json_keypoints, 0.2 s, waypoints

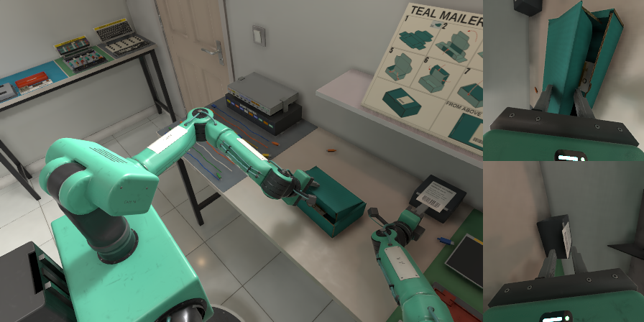R 843 -257 76, 98 5 -17, 17 2 99, 30. L 635 17 98, 72 -3 -69, -69 2 -73, 44. Base. Camera 116 -423 895, 37 63 -69, 80 -59 -10
{"right": {"points": [725.3, -262.8, 96.8, 839.0, -257.0, 51.5, 847.6, -256.2, 101.0]}, "left": {"points": [547.7, 19.9, 180.6, 612.6, 17.2, 74.7, 656.7, 15.8, 121.3]}, "base": [0.0, 0.0, 0.000]}

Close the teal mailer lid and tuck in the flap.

{"right": {"points": [725.7, -261.8, 96.4, 839.5, -256.0, 51.0, 848.1, -255.2, 100.5]}, "left": {"points": [547.9, 20.0, 180.2, 613.0, 17.1, 74.7, 656.4, 15.8, 120.2]}, "base": [0.1, 0.1, 0.000]}
